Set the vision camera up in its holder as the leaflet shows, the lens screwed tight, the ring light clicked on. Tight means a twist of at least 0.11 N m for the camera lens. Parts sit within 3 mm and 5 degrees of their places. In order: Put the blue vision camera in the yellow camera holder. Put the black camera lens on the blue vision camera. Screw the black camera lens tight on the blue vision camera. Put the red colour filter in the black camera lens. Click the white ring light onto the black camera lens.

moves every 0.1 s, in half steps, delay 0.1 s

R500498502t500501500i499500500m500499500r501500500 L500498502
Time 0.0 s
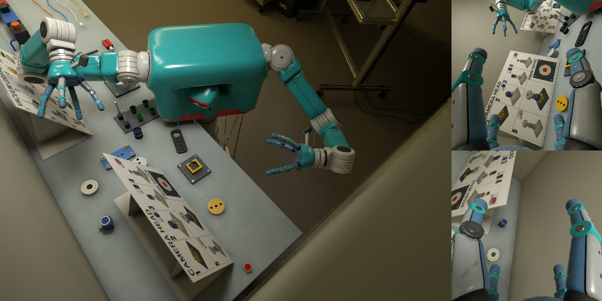C556 R413645374523550417404496471126t500427623i572500623m500572623r428500623e352668440 L553674366400508506508530595126t500573623i573500623m500427623r427500623e619703426

R503496486510498501500t500509500i491500500m500491500r509500500
R508496463526496500500t500512500i488500500m500488500r512500500
R512496441538492502500t500511499i489500499m500489499r511500499 L500496500
R513498429546490501500t500508499i490500499m500490499r510500499
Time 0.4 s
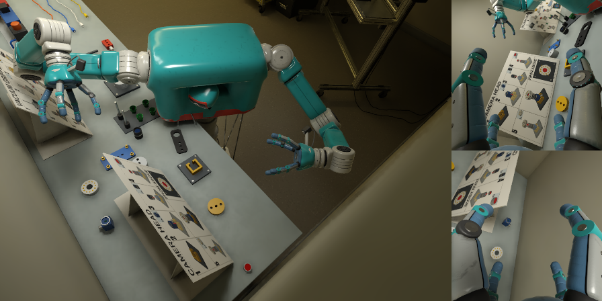C556 R414646367525564427405501468108t500439623i561500623m500561623r439500623e353658435 L553674366400508506508530595126t500573623i573500623m500427623r427500623e619703427

R512498431546490501500t500506500i489500500m500489500r511500500
R510496443538492502500t500505500i488500500m500488500r512500500
R508496463524494500500t500505500i488500500m500488500r512500500
R503496486510498499500t500506500i488500500m500488500r512500500
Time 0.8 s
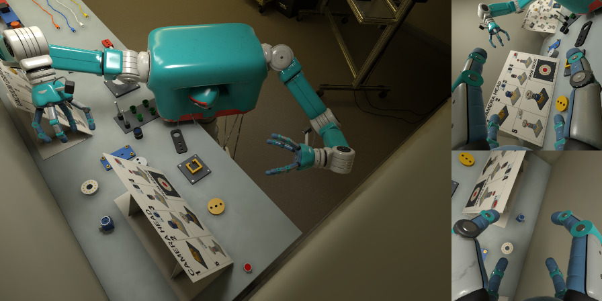C556 R417646355529582450407510464087t500446623i547500623m500547623r453500623e359642427 L553674366400508506508530595126t500573623i573500623m500427623r427500623e619703427

Rt500508500i489500500m500489500r511500500
Rt500509500i495500500m500495500r505500500
Rt500509500i496500500m500496500r504500500
Ri499500500m500499500r501500500
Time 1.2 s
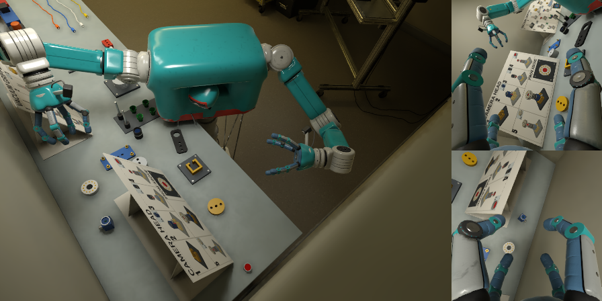C556 R417646355529582451407511464068t500457623i538500623m500538623r462500623e360641427 L553674366400508506508530595126t500573623i573500623m500427623r427500623e619703427

Rt500509499i483500496m500483496r517500496
R498494504t500503500i499500500m500499500r501500500
Rt500509499i490500498m500490498r510500498
Rt500500501i507500501m500507501r493500501
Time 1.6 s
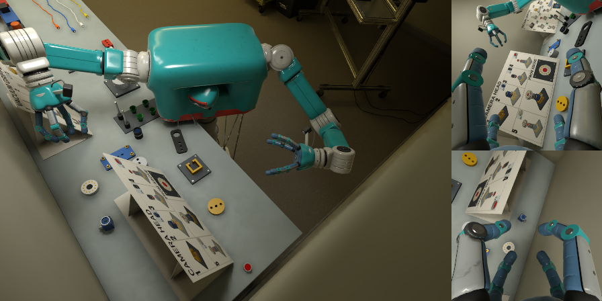C556 R416646355529582450407511464054t500464623i531500622m500531622r469500622e360641427 L553674366400508506508530595126t500573623i573500623m500427623r427500623e619703427

R500496502
Ri507500501m500507501r493500501
R500494502t500499500
R500488502e500490498 L500488502e492498499
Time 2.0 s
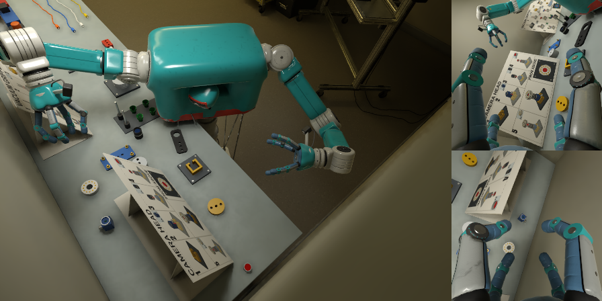C556 R416646355529582450407511464059t500463623i536500623m500536623r464500623e360641427 L553674366400508506508530595126t500573623i573500623m500427623r427500623e619703427

R500474502e500480498 L500474502e486490497
R500460502e500466498 L500458502e484476495
R500450502e502456498 L498448502e484466495
R500444502e502450500 L500442502e486460495
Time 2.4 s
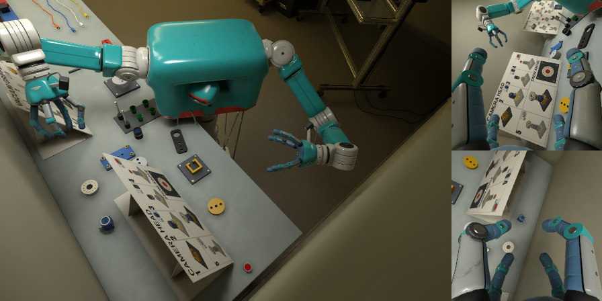C556 R416638355529582450407511464060t500463623i537500623m500537623r463500623e360635426 L553666367400508506508530595126t500573623i573500623m500427623r427500623e616699426

R500448502e502452500 L500448502e488460495
R500454502e500454502 L500454502e490462499
R500454502e500454502 L498454500e490462499
R500454500e500456500 L500454500e492460499
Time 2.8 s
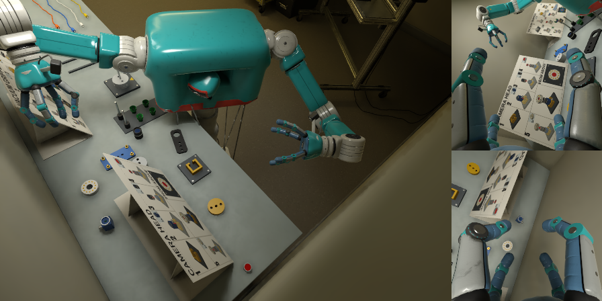C556 R416628355529582450407511464060t500463623i537500623m500537623r463500623e360624427 L553656366400508506508530595126t500573623i573500623m500427623r427500623e613690425

R500454500e500456500 L500454502e492460499
R502452502e500454502 L500454502e492460499
R500454502e500454502 L498454502e492462499
R500458502e500458500 L500458500e492464499
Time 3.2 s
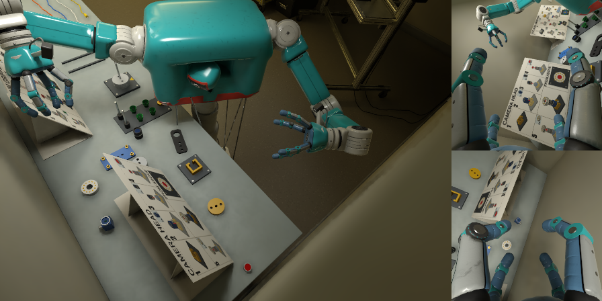C556 R417618355528582450407511464060t500463623i537500623m500537623r463500623e360614427 L553647367400508506508530595126t500573623i573500623m500427623r427500623e611681425

R500462500e498464498 L500462500e490466501
R500474500500498500500e496474496 L500474502e490474503
Re498490496 Le492488503
R500496502 L500494500
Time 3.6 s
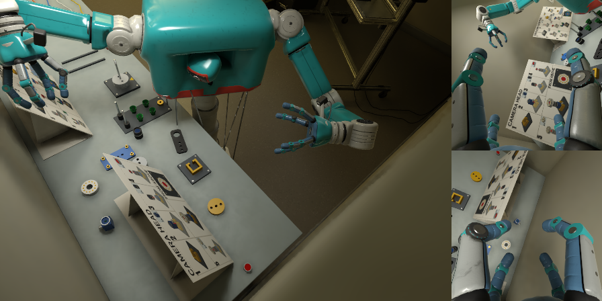C556 R417613355529582450407511464060t500463623i537500623m500537623r463500623e360609426 L553642366400508506508531595126t500573623i573500623m500427623r427500623e610676425

hold
hold
hold
hold
hold
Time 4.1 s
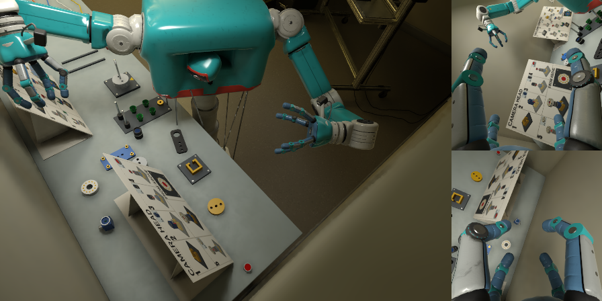C556 R417613355529582450407511464060t500463623i537500623m500537623r463500623e360609426 L553642366400508506508530595126t500573623i573500623m500427623r427500623e609676425

R500500498
R500504496502500500500
R500508494
R499512492502500502500e502502494
R499516490e501504492
